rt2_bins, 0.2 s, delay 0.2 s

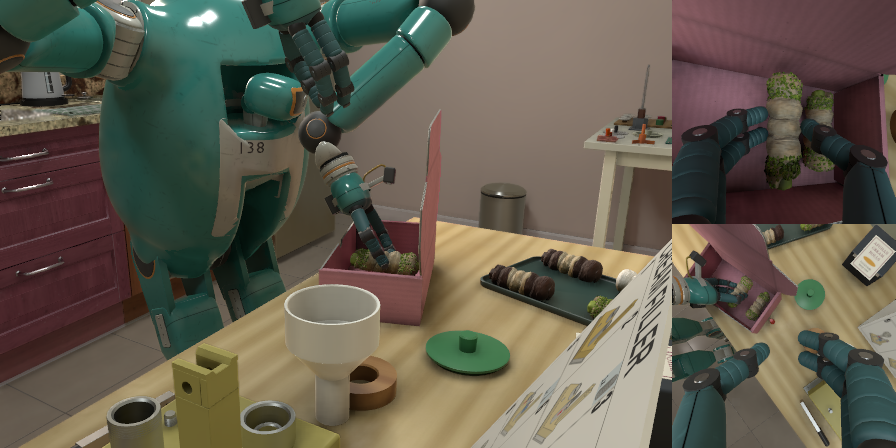R 458 -182 335, 15 37 -92, 93 -38 0, 28, tips 0 -23 145, 12 22 146, -12 22 146. L 387 26 58, 58 3 -81, 48 -82 32, 31, tips 0 25 146, 12 -24 146, -12 -23 146. Base. Camera 959 -701 403, -65 70 -30, 73 68 0

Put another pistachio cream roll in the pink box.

0 128 128 128 128 128 128 199 128 128 128 128 128 128 128 128 128 129 128 119 128 128 128 199 128 130 128 128 127 129 128 126 129 128 128 128
